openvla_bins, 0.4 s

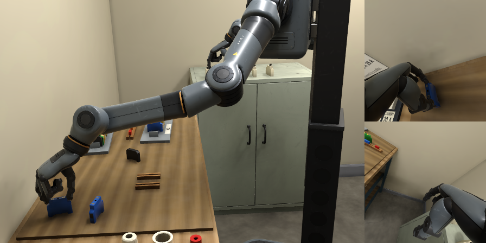R 184 -283 1931, 5 94 34, -94 -8 34, 47, tips 16 3 123, 27 89 125, 6 44 75, -13 40 67. L -319 194 965, 3 95 32, 89 -17 42, 23, tips 15 -17 123, 26 -71 125, 6 -44 68, -13 -40 60. Base. Camera 546, -5 -94 -33

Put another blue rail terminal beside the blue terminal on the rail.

128 128 128 128 128 128 124 128 128 128 128 128 128 128 128 128 128 128 128 138 83 144 130 133 128 22 128 128 128 128 128 128 128 128 125 128 127 125 128 128 128
